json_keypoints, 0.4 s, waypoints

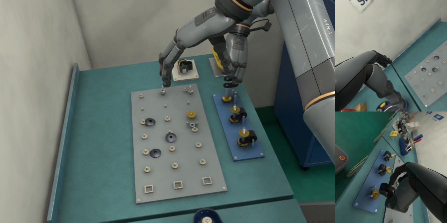R 382 -235 96, 28 -1 -96, 8 100 1, 8, tips 17 28 108, 25 60 110, 6 45 63, -14 43 56. L 497 92 369, 0 0 -100, -100 0 0, 96, tips 17 13 122, 29 -106 123, 6 -107 125, -18 -107 121. Camera 516 642 753, 7 -75 -66, -100 -1 -8
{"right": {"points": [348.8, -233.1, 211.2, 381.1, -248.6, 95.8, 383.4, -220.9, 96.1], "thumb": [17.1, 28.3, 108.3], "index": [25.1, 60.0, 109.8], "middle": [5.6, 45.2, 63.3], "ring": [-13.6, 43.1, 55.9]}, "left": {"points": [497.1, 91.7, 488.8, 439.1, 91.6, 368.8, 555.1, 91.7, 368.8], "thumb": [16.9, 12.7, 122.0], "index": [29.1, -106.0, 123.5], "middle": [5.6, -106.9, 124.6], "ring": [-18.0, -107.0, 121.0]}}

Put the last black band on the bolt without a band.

{"right": {"points": [348.0, -232.6, 196.9, 380.6, -244.3, 81.6, 382.3, -224.3, 81.8], "thumb": [18.2, 37.3, 104.4], "index": [24.1, 51.9, 105.6], "middle": [5.6, 45.2, 63.5], "ring": [-13.5, 43.3, 56.6]}, "left": {"points": [497.1, 91.6, 488.8, 439.0, 91.5, 368.8, 555.0, 91.6, 368.8]}}
